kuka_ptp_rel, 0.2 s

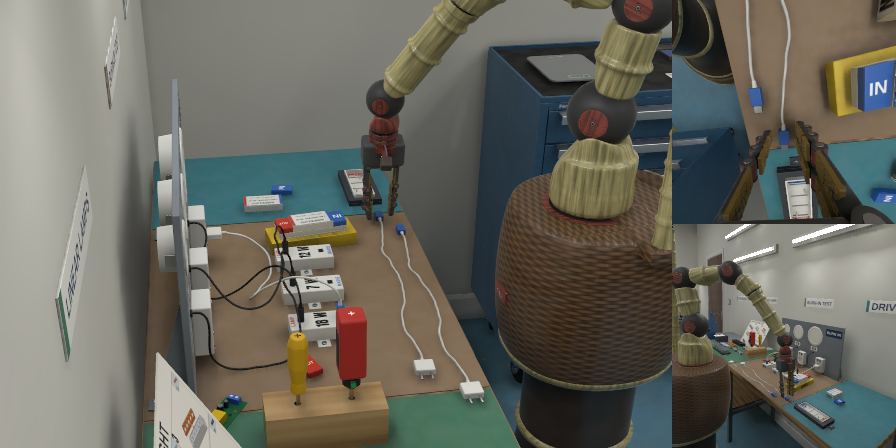R joints 39 -13 81 75 -13 32 66, 383 -324 38, -1 -14 -99, 100 -8 0, 37. Torso joints 229. Base. Camera 815 1536 982, -16 -87 -46, -98 18 0

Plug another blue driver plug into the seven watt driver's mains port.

PTP_REL {A1 -0.03, A2 0.94, A3 0.49, A4 -0.56, A5 -0.32, A6 -0.84, A7 0.41}
GRIP(24.7)
